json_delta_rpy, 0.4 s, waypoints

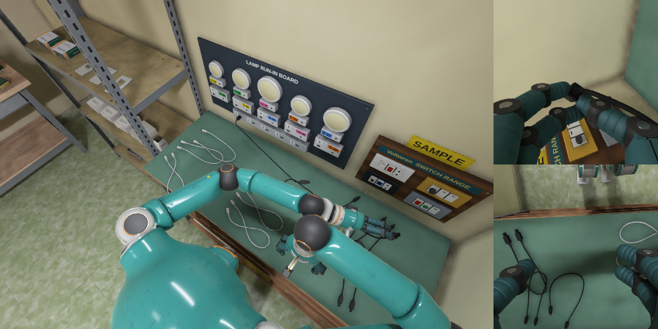R 284 -178 282, 0 1 -100, 0 100 1, 80, tips 0 -49 146, 12 47 146, -12 47 146. L 500 -344 278, 35 -90 -27, 14 33 -93, 0, tips 0 9 144, 12 -13 147, -12 3 143. Base. Camera 96 -203 1024, 40 38 -83, 61 -79 -7

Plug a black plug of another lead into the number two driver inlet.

{"right": {"position": {"x": -0.1, "y": -0.1, "z": -0.2}, "thumb": {"thumb_x": 0.0, "thumb_y": -0.1, "thumb_z": -0.1}, "index": {"index_x": 0.0, "index_y": 0.7, "index_z": 0.0}, "middle": {"middle_x": 0.0, "middle_y": 0.7, "middle_z": 0.0}}, "left": {"position": {"x": -5.4, "y": -9.4, "z": -3.5}, "rotation": {"roll": -0.4, "pitch": -0.3, "yaw": -0.5}, "thumb": {"thumb_x": 0.0, "thumb_y": -17.5, "thumb_z": -9.8}, "index": {"index_x": 0.0, "index_y": 16.7, "index_z": -7.4}, "middle": {"middle_x": 0.0, "middle_y": 7.9, "middle_z": -4.2}}, "base": {"forward": 0.0, "left": -0.1, "turn_left": 0.0}}
